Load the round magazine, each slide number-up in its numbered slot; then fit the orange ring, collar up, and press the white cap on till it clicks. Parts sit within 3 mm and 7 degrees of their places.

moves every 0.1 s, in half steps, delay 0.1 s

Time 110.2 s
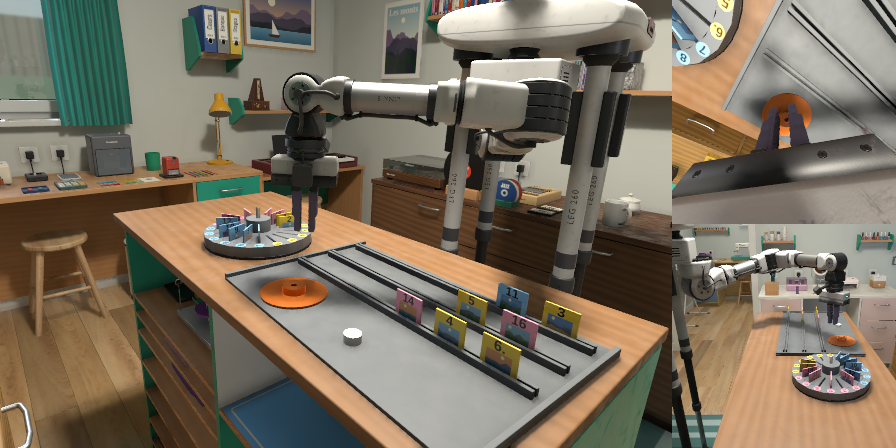C517 R491557432500600500600500499014e583502421

R571500432500460500500
R571500432500460500500
R569500433501460499500
R569502433501460499500
R569502433500460500500
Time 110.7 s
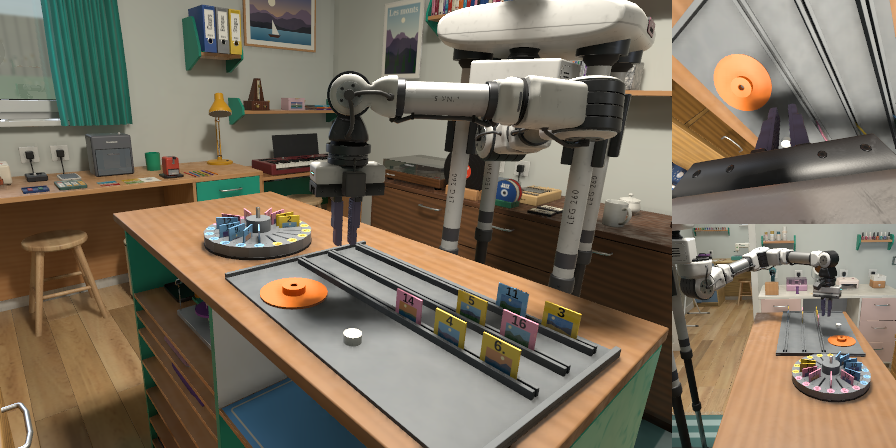C517 R508557415500600500594500534014e601501419

R571506429500462500500
R574510426500466500500
R568520434500476500500
R555530448499486499500
R535534467
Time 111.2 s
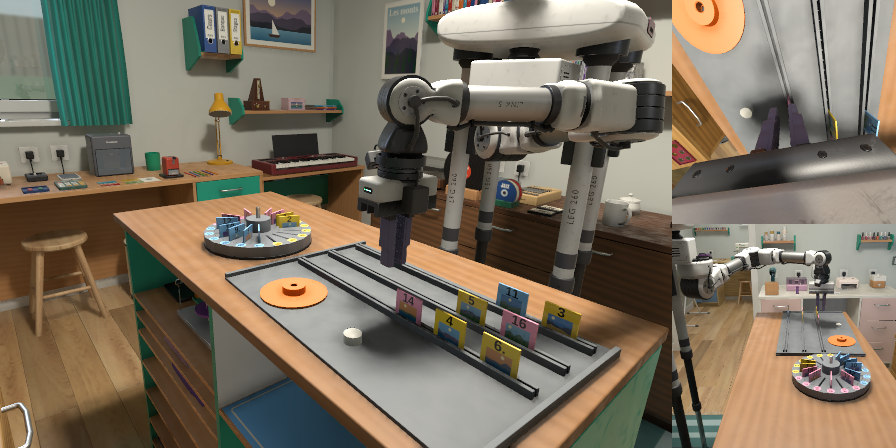C517 R525560398499600500581500558014e615503420

R515530484
R503520495500500500500
hold
hold
hold
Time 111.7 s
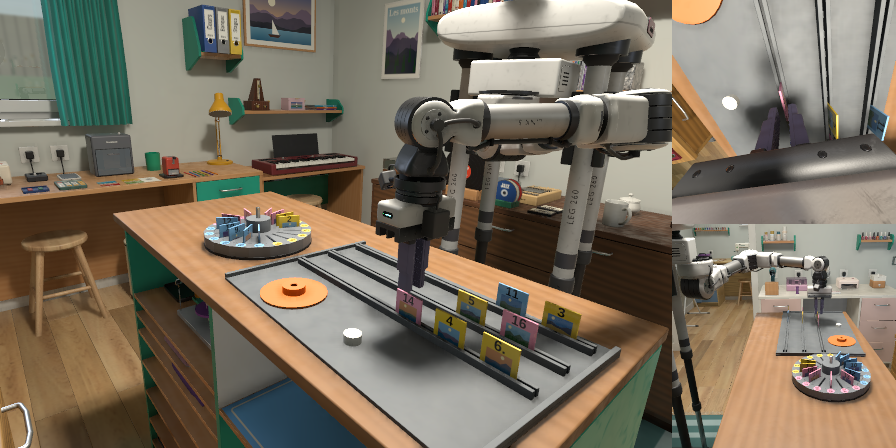C517 R529565395500600500580500559014e616505420

R499516501
R500532503
R500538503
R500528500
R500516500
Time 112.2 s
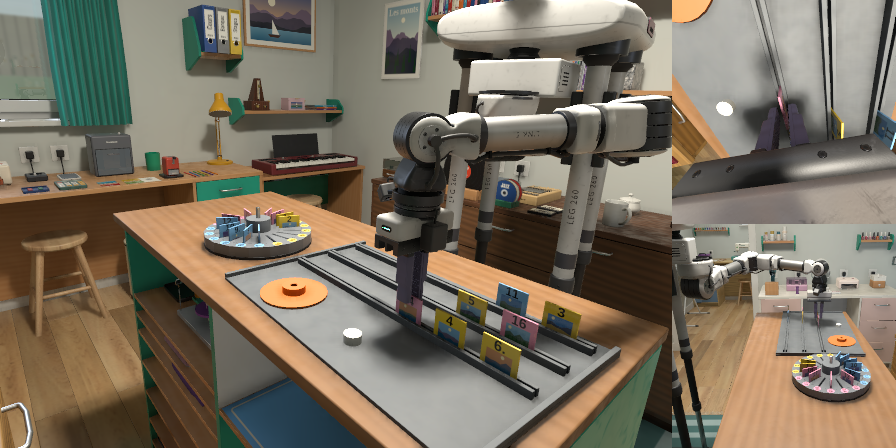C517 R528571395500600500580500559014e616508420

hold
hold
R500500500500498500486
hold
hold
hold
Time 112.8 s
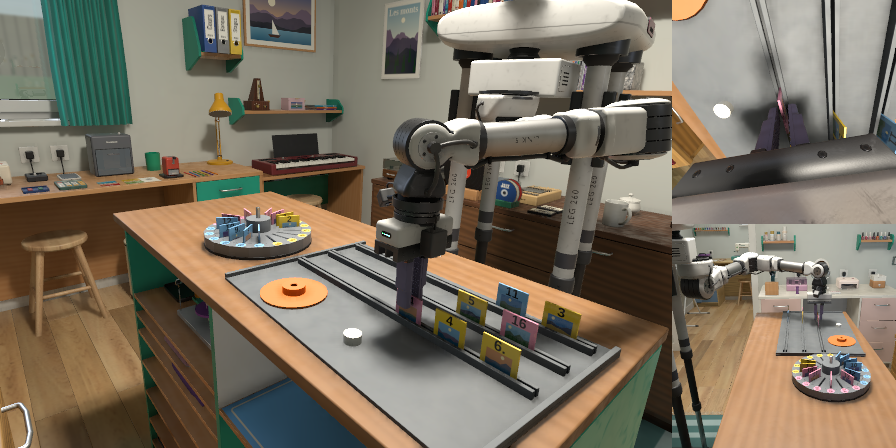C517 R529572396500600500580500560010e616508419

hold
hold
R500498500
R500496500
R500490500
R501476499
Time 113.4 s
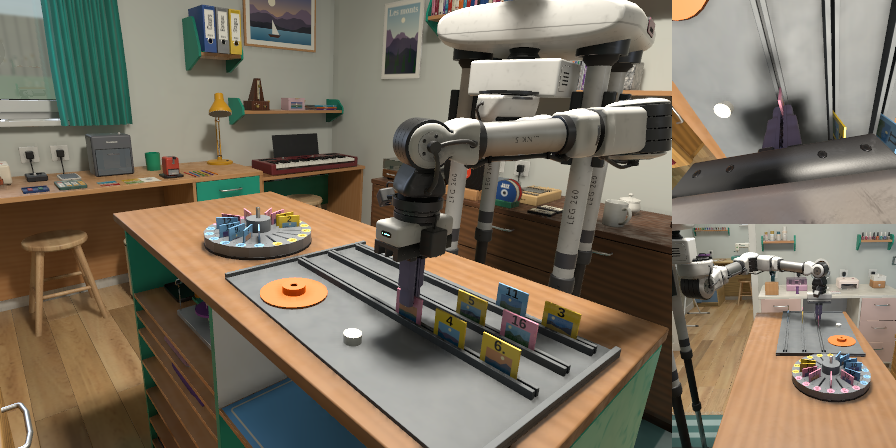C517 R528572396500600500580500560002e616508420

R500458500
R494434508
R483418520
R465416542500498500500
R448430562
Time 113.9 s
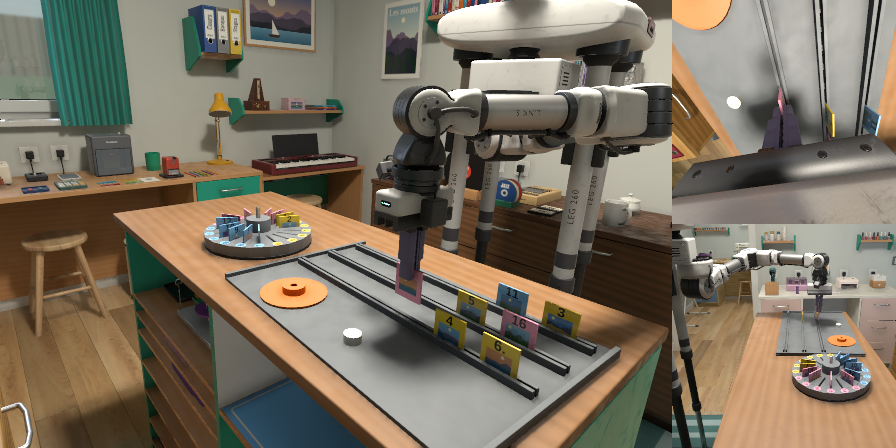C517 R527557398500600500580500560002e614500421

R434452580500496500500
R431472588500494500500
R427486592500494500500
R425496593501494501500
R425500593501494501500
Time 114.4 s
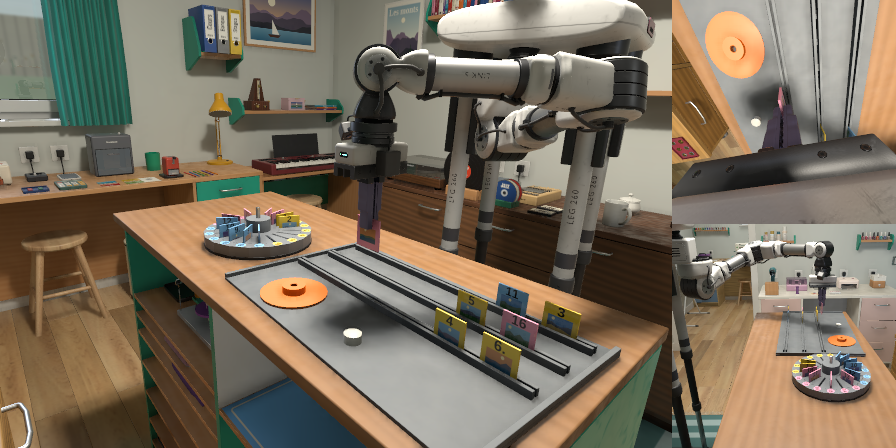C517 R510548418500600499577500564002e599494421

R425502593501492501500
R425500593500492500500
R425500593500494500500
R427500592500494500500
R427500592501494501500
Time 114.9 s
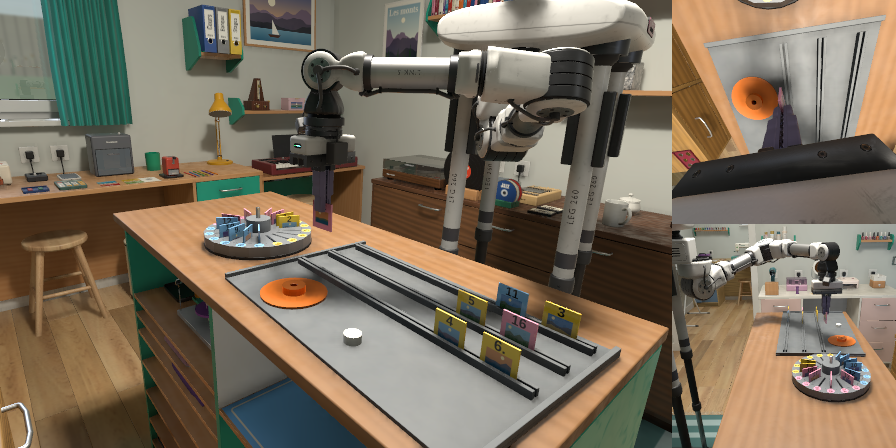C517 R492548442500600500573500568002e578492425

R425500591501494501500
R425498593501494501500
R425500593500494500500
R427500592500494500500
R427500592500492500500
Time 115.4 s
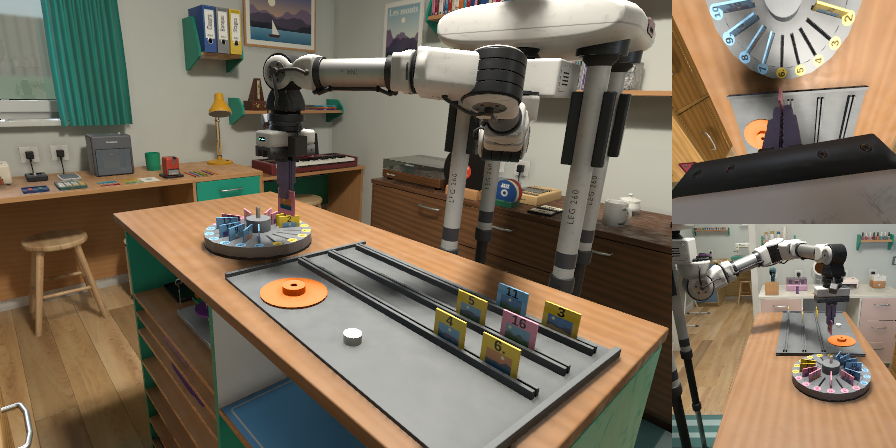C517 R473548465501600500569500572002e556491434

R427500592501492501500
R425502593501494501500
R427504592500494500500
R427508592
R430516587499496501500
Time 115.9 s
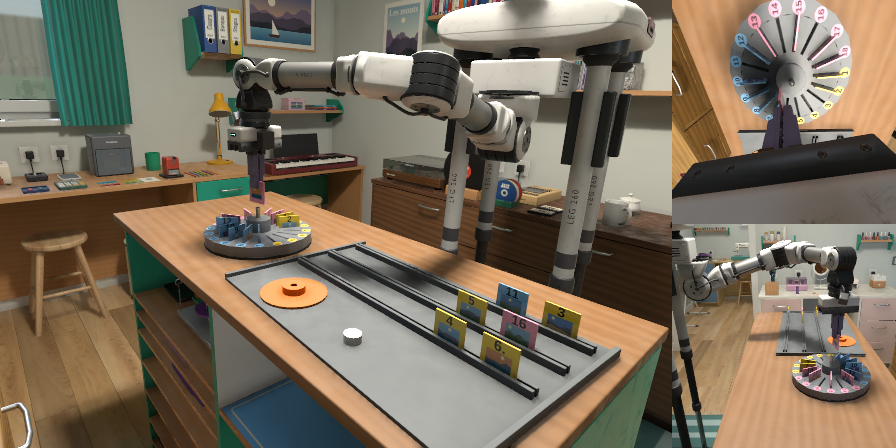C517 R455549488501600500565499576002e534493451

R442530573500498503500
R456542553
R476554530
R491558511
R500548500
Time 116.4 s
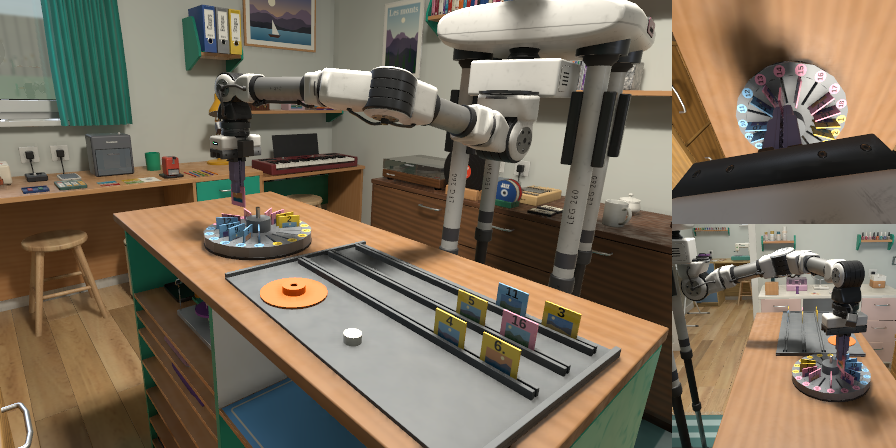C517 R444558502500600500564500577002e525500462

R501532499
R500516500
hold
hold
hold
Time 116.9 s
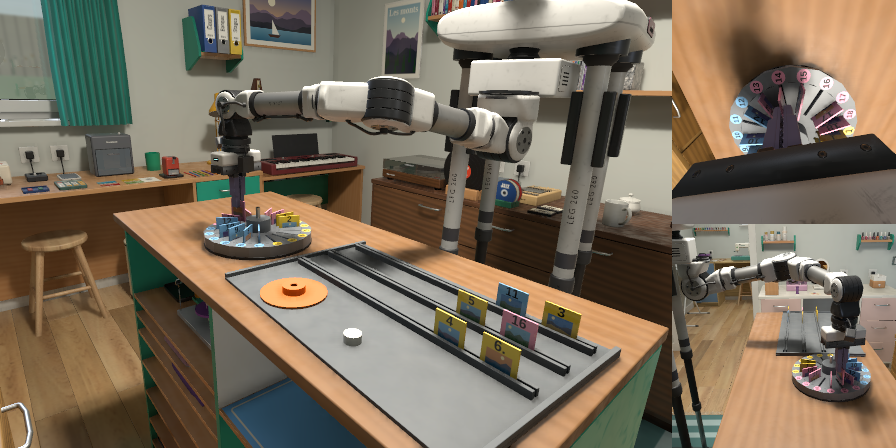C517 R444564502500600500564500577002e525502461

R500504500
R499510501
R499518501
R500522500
R500524500
R500522500
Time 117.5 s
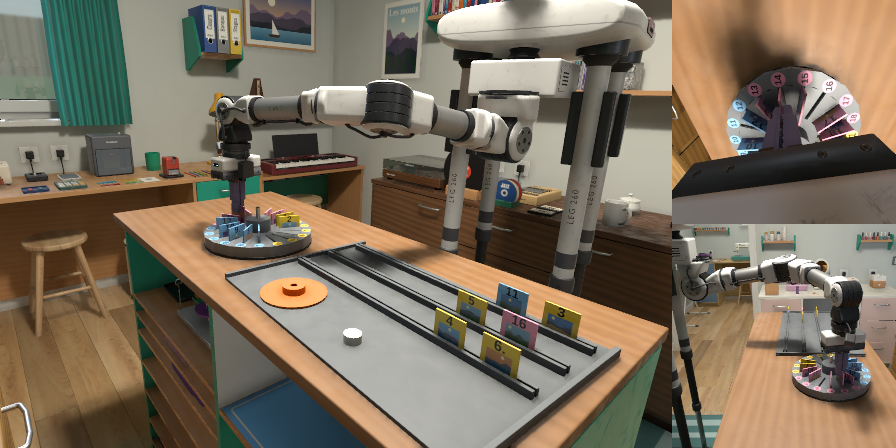C517 R443568502500600500564500577002e524504461

R500518500
R500514500
R500508500
R500504500
hold
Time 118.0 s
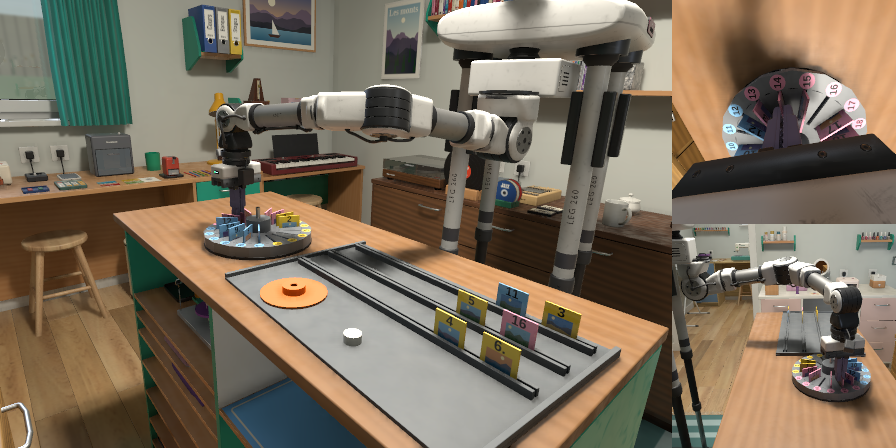C517 R443571502500600500564500577002e524505461

hold
hold
R500500500500500500512
hold
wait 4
R500498500
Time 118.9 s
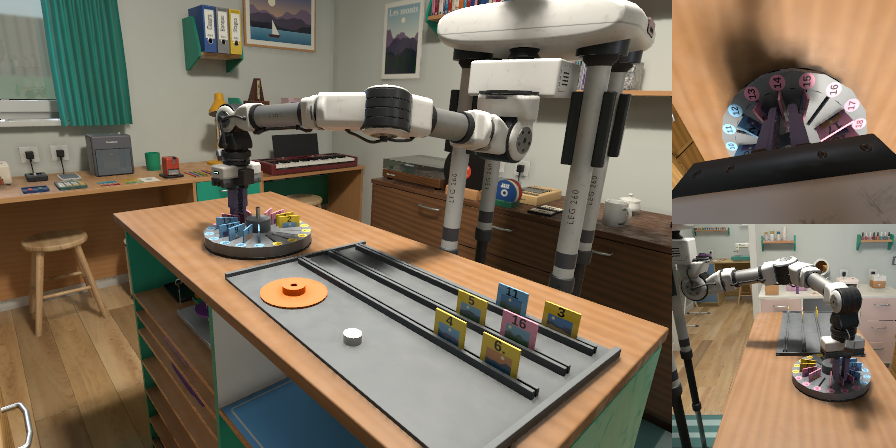C517 R443571502500600500564500577014e524505461

R500494500
R500482500
R500468500
R509456492
R523446477
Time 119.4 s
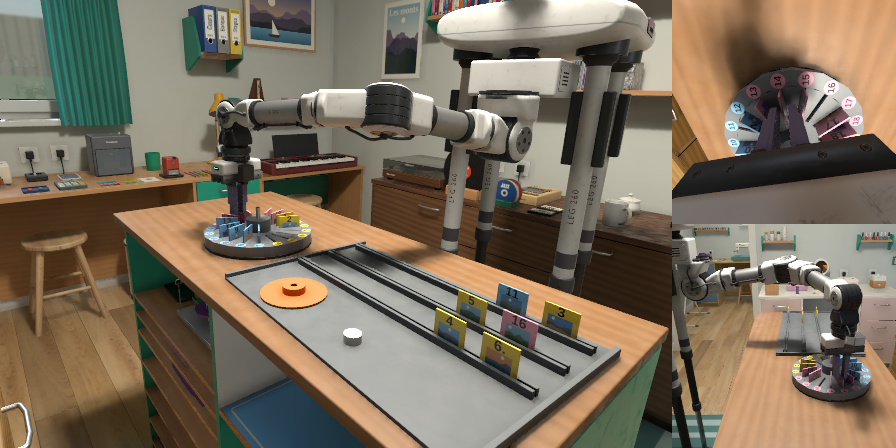C517 R443567502500600500564500577014e525503460

R544448456
R565462437500502500500
R578478422500504500500
R584488417500506500500
R584494417501506499500
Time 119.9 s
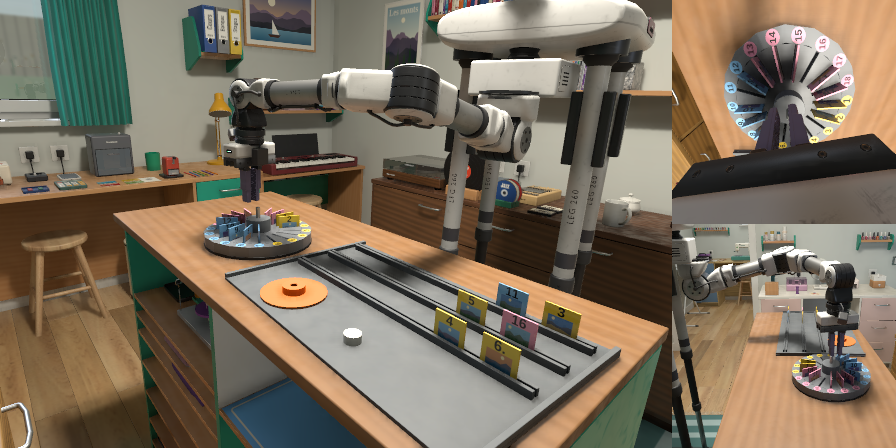C517 R457557488499600500565501576014e540496444

R584498417500506497500
R586500416499506499500
R586500416499506499500
R586500416500506500500
R584500417501506499500
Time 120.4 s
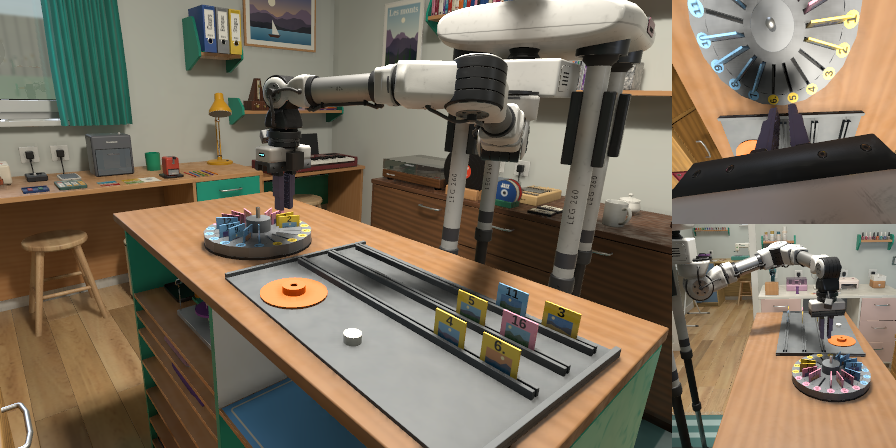C517 R479557468500600500569501572014e564494429

R584502417501506499500
R584502417499506499500
R584500417499506499500
R584500417499506499500
R586500416500506500500
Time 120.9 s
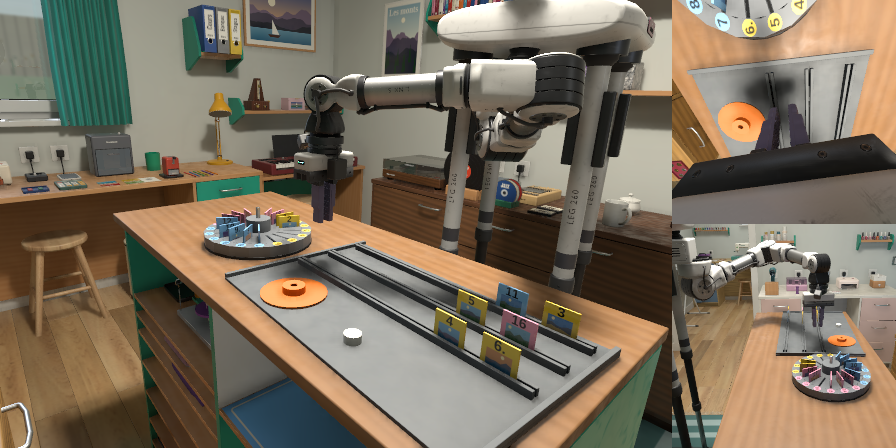C517 R500557447500600500573500569014e590494422

R586500416500506500500
R585500419500506500500
R585500419500506497500
R584502417500506497500
R584500417499506499500
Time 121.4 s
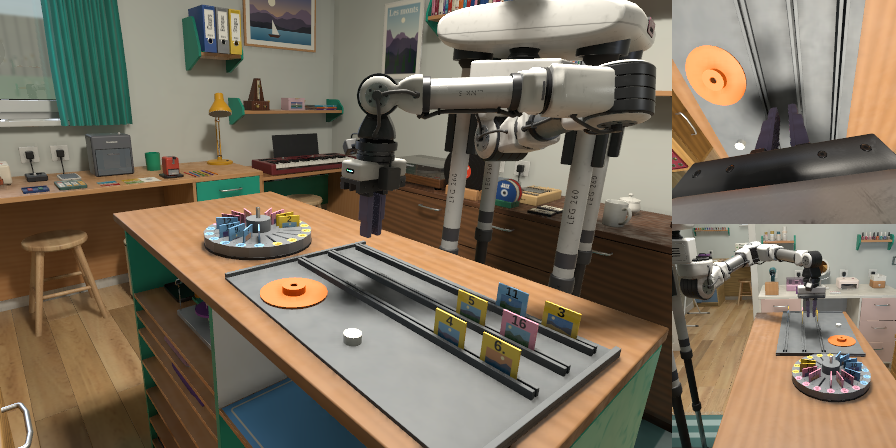C517 R521557426500600500576500564014e614496422

R584502417500506500500
R586502416500506500500
R584506417
R582510421499504499500
R572520431
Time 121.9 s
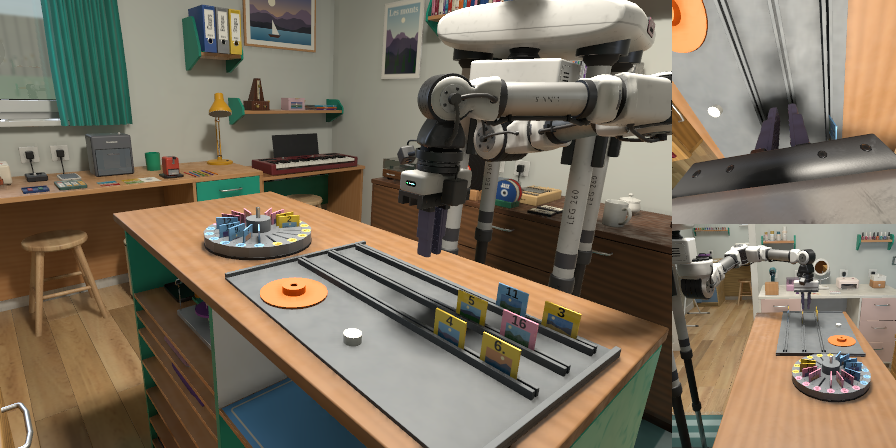C517 R542558405499600501579500561014e632500426

R556530445
R535534464
R515528484
R504520496
hold
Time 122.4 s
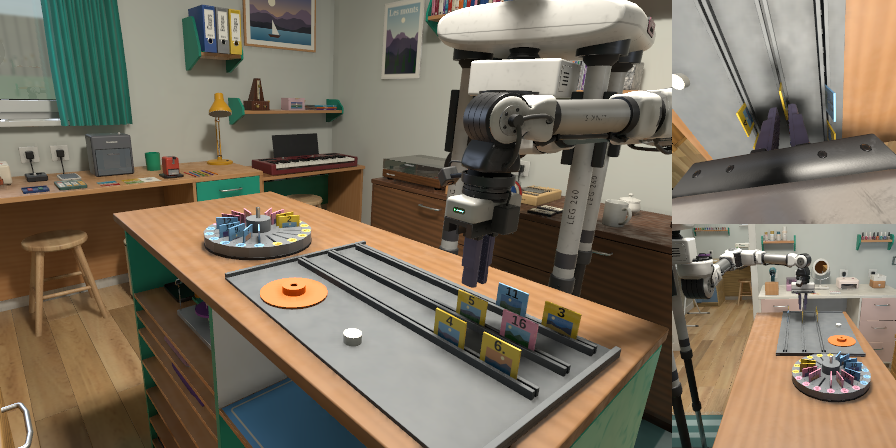C517 R552564395500600500580500560014e637504427

hold
hold
R500516500
R499532499500502500500
R499536499
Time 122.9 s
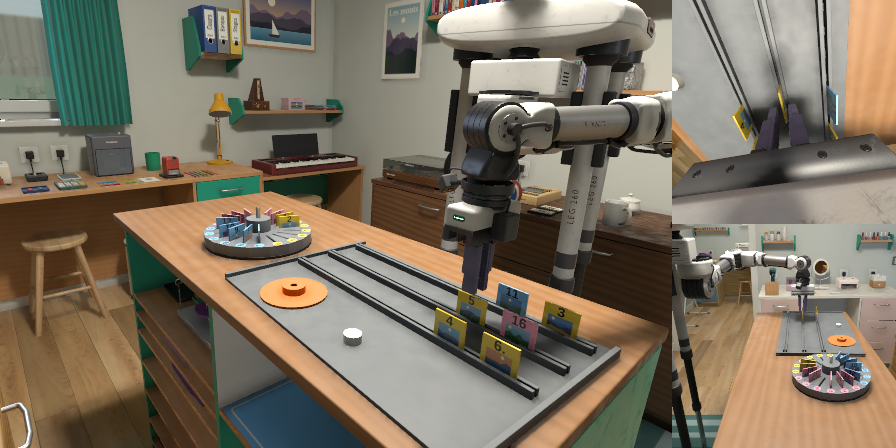C517 R552568395500600500580500560014e637506427

R499526499
R500514500
hold
hold
R500500500500500500486
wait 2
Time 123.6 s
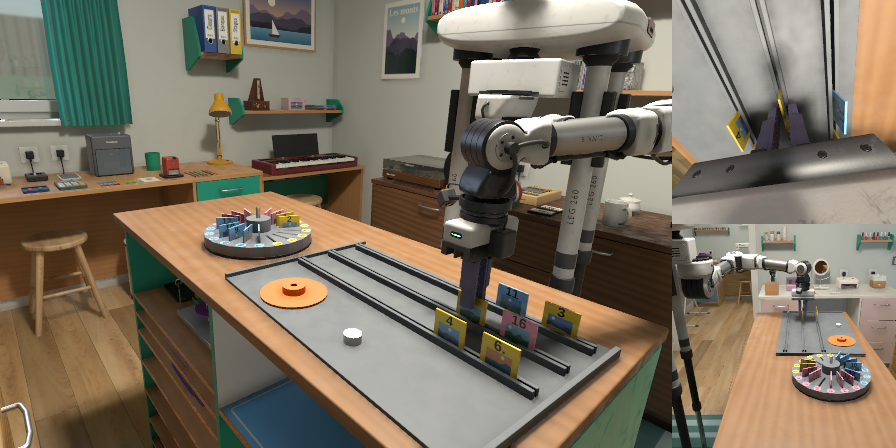C517 R552572395500600500580500559014e637507426

hold
hold
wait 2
R500496500
R500490500
R500474500
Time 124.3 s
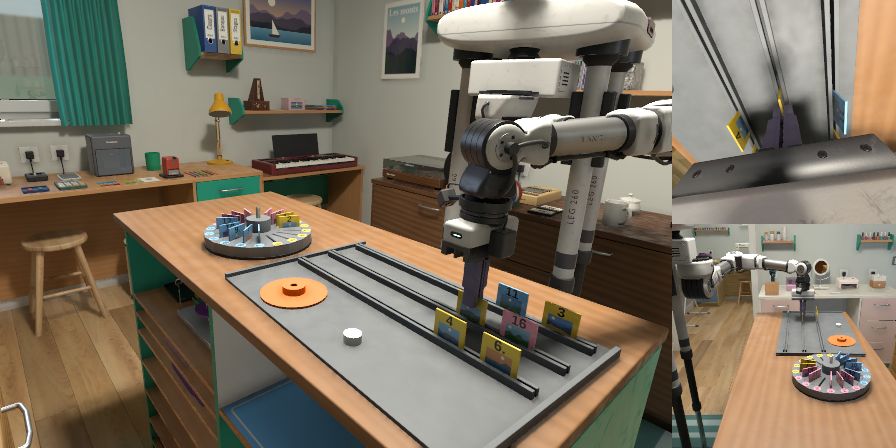C517 R552571395500600500580500559002e637507426

R499458501
R492432509
R482416519500498500500
R461416540500496500500
R440432562500496500500
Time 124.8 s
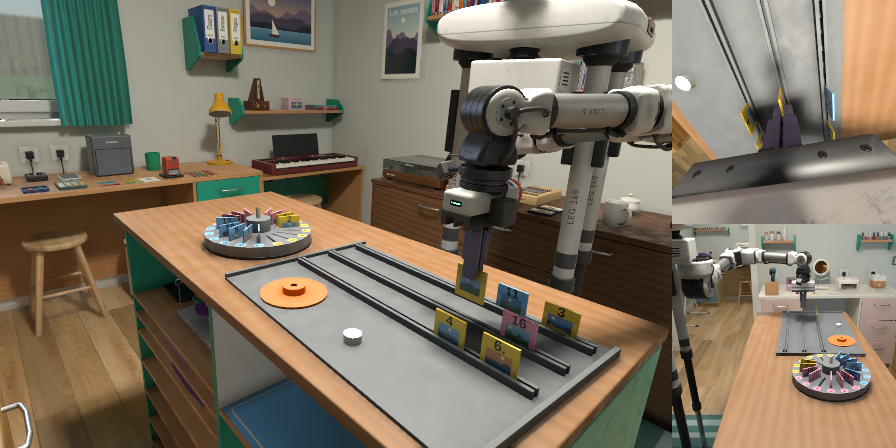C517 R549557398500600500580500560002e635499427

R425454578500494500500
R419474583500492500500
R416488586501492501500
R416496589501492501500
R417500587501492501500
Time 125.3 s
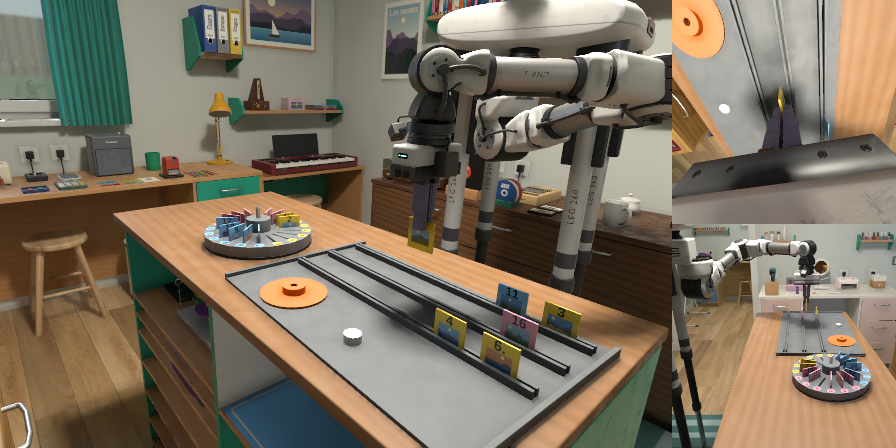C517 R531548417500600500576500565002e619492424

R417500587500492500500
R414500587500492500500
R414500587500492500500e405494496
R417500587501492501500e403522493
R417500587501492501500e400524498
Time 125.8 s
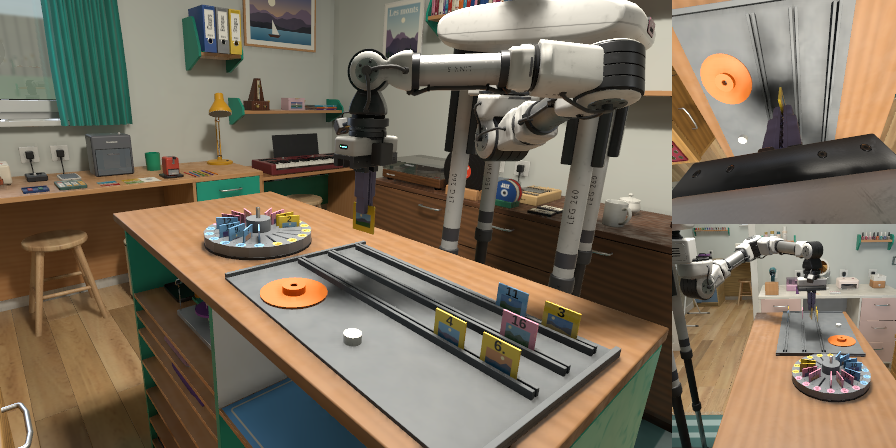C517 R510548439501600499571500570002e596490422

R416500586501492501500
R416500586500492500500
R417502587500494500500
R417502587501494501500
R416508586501494501500
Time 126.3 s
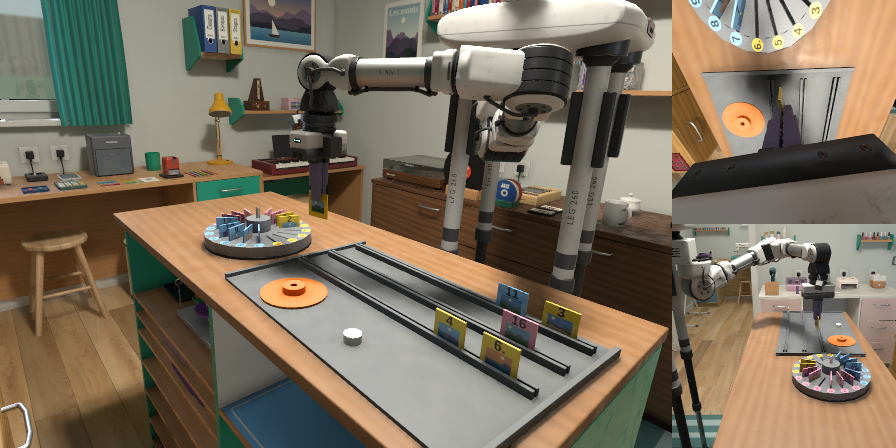C517 R489548461501600500567500574002e570491428

R420516582501494501500
R434530570
R449540554
R470552529
R488558511
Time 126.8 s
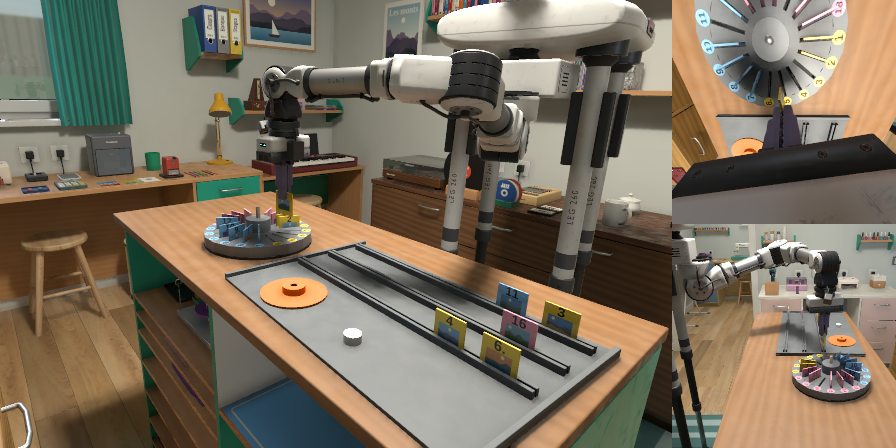C517 R472555478500600500564500577002e552494436

R500550500
R501534499
R500516500
hold
hold
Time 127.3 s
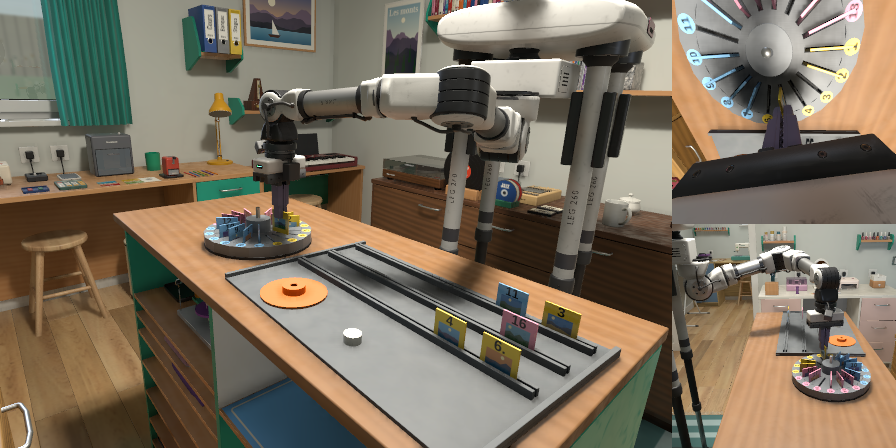C517 R472564479500600500564500577002e551498435

hold
R500506500
R500512500
R500518500500498500500
R500522500
R501524501
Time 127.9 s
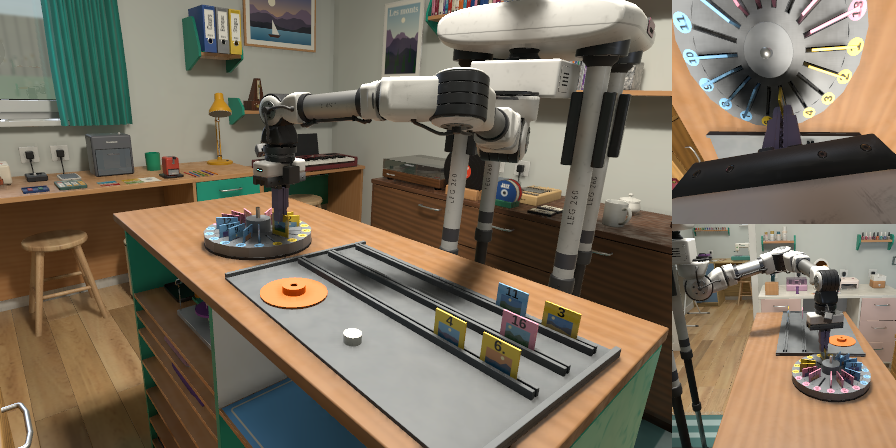C517 R472566479500600500564500577002e551499435

R501522501
R500518500
R500514500
R500508500
hold
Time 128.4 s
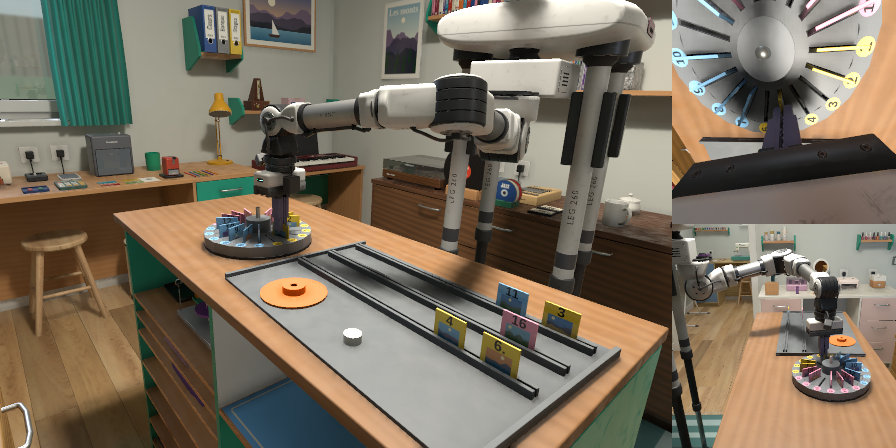C517 R472571479500600500564500577002e550501434

hold
R500500500500500500512
hold
hold
hold
hold
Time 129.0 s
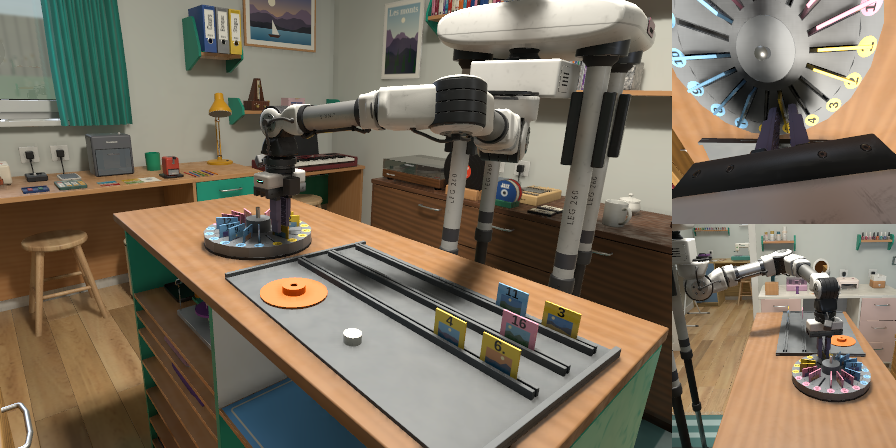C517 R472571479500600500564500577014e551501434

R500496500
R500490500
R500474500
R504458496
R522446483
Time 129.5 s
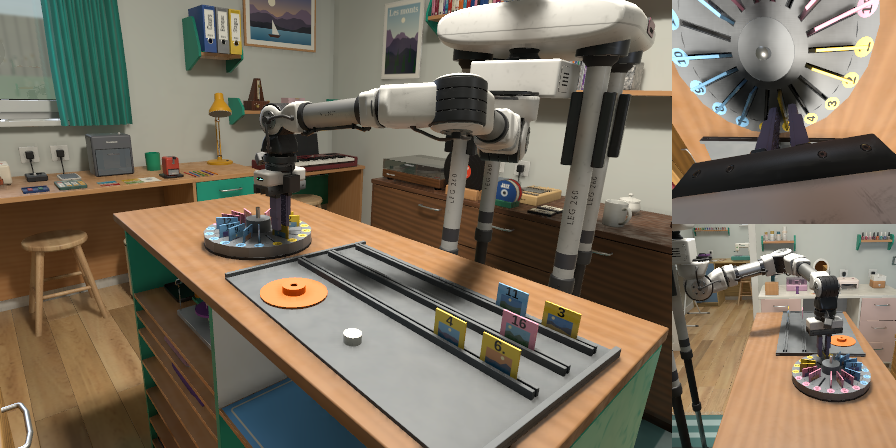C517 R472568479500600500564500577014e551499434

R544446466500502500500
R570458446500504500500
R587472433499506499500
R596486425499506499500
R598494424500508500500
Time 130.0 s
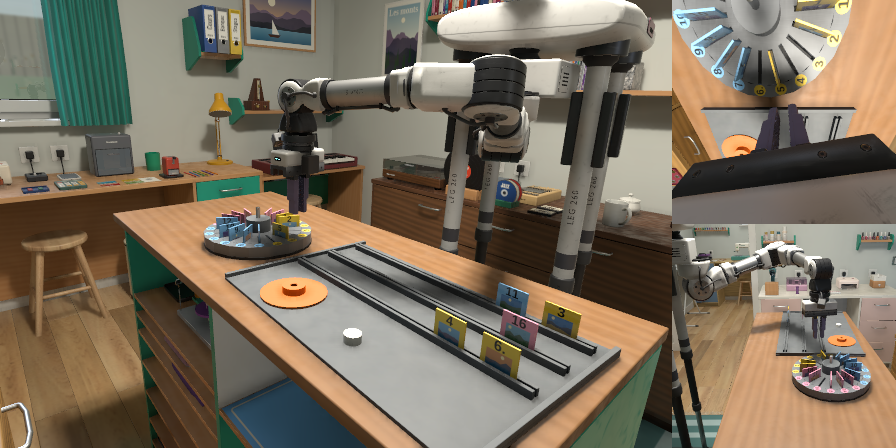C517 R487557467500600500566500575014e571494426

R598498424500508500500
R598500424500508497500
R596500425500508497500
R598500424500508500500
R598500424500508500500
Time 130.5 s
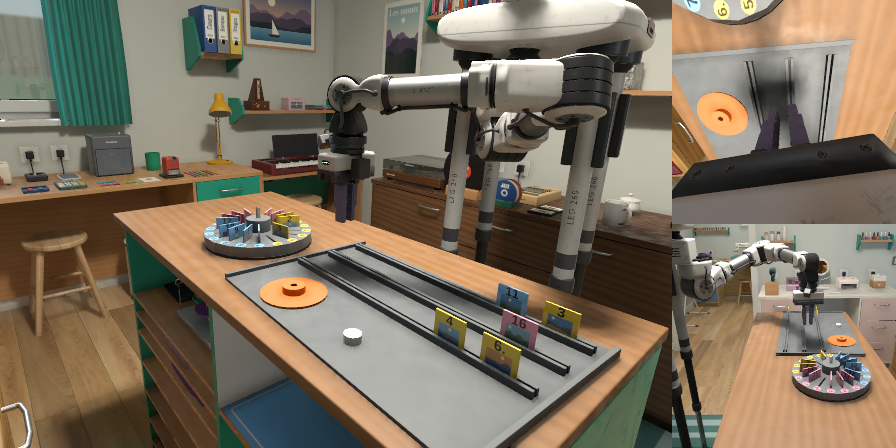C517 R511557448500600500571500570014e601495421

R598500424499508499500
R599502425499508499500
R598500424499506499500
R598500424501506499500
R598500424501508499500
